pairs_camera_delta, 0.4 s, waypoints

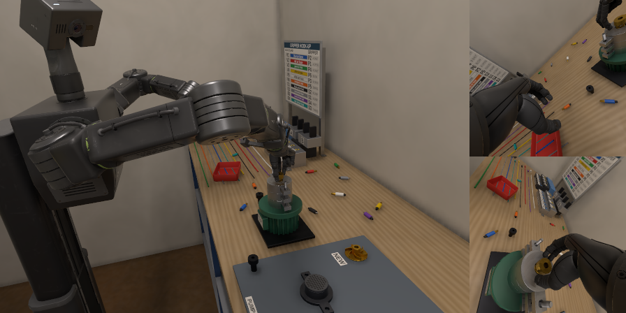R 134 55 944, 9 93 36, 40 -36 84, 35, tips 13 16 104, 20 63 105, 6 64 105, -8 33 52, -18 33 45. L -39 -68 1157, 9 92 37, -97 17 -17, 38, tips 12 -14 104, 20 -65 106, 6 -65 106, -9 -34 55, -18 -33 50. Base. Camera 604, -9 -92 -37

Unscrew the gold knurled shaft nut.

R: position x=+0 y=-1 z=+0 rotation rx=+5.9 ry=+48.9 rz=+19.7 grip=+1 thumb thumb_x=+0 thumb_y=+0 thumb_z=+0 index index_x=+0 index_y=+1 index_z=+0 middle middle_x=+0 middle_y=+0 middle_z=+0 ring ring_x=+0 ring_y=+0 ring_z=+3 little little_x=+1 little_y=-1 little_z=+5 | L: position x=+0 y=+0 z=+1 grip=+1 thumb thumb_x=+0 thumb_y=+0 thumb_z=+0 index index_x=+0 index_y=-1 index_z=+0 ring ring_x=+0 ring_y=+0 ring_z=-1 little little_x=-1 little_y=+0 little_z=-1 | base forward=+0 left=+0 turn_left=+0.0
